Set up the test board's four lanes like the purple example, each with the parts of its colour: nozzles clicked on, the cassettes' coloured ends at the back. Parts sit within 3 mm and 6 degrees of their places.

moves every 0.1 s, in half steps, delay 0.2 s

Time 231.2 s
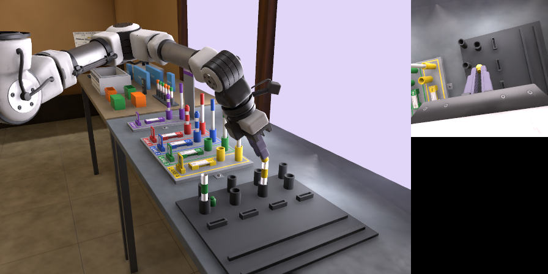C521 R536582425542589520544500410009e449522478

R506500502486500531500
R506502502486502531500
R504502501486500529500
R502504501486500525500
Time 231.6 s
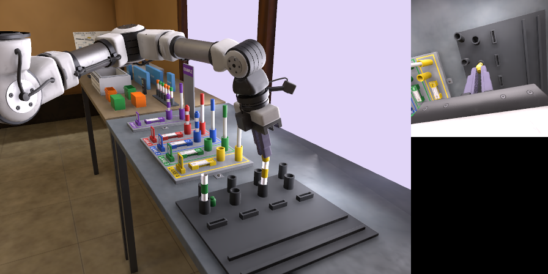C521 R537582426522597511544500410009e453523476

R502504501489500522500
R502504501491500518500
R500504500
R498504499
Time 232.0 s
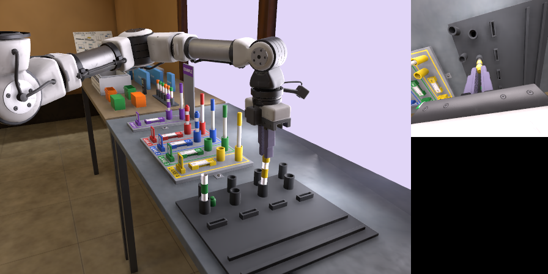C521 R538583426504600501544499410009e458526473

hold
hold
hold
R498502499501500498500
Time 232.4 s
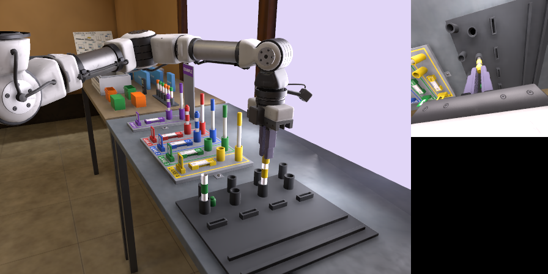C521 R538583426500600499544499410009e459526472

R496504499
R496510499
R498516499
R500522500
R499528502
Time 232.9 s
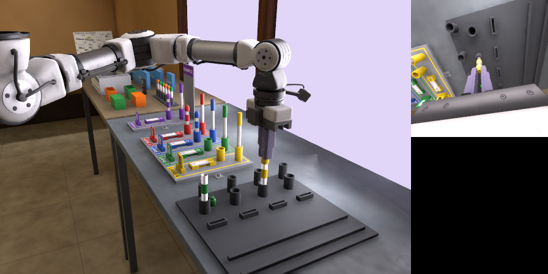C521 R537584426501600500544499410009e459526473

R499530502
R499532502
hold
hold
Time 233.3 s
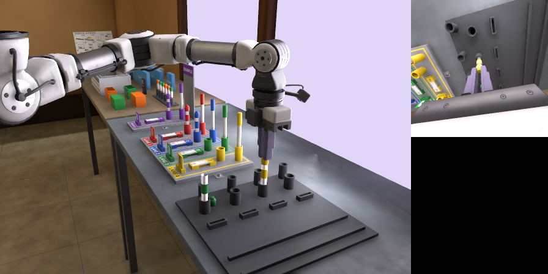C521 R537584426502600500544499410009e459527473

hold
R500524500
R499514502
R499504502
R500494500
R500490500
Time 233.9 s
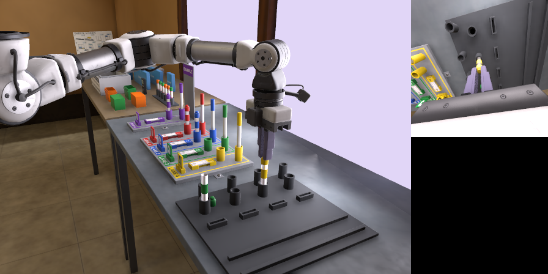C521 R537584426501600500544499410009e459527473

R500488500
R500492500
hold
hold
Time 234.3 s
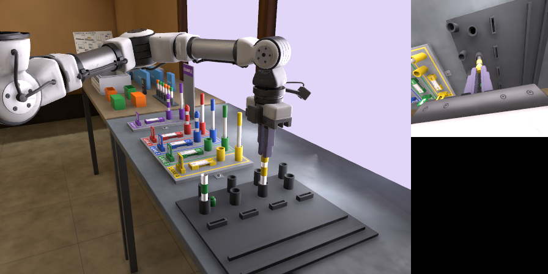C521 R537582426500600500544499410009e459526473

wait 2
R500488500
R500474500
R500454500
R498442506
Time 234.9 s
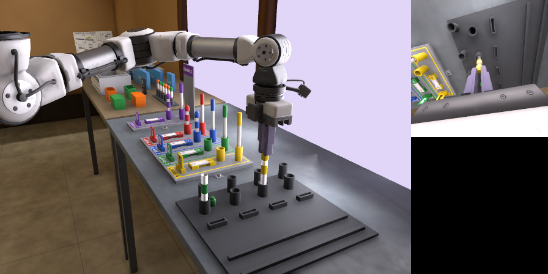C521 R537580426500600499544499410009e459525473

R489442522
R481450544
R467466569
R458476585
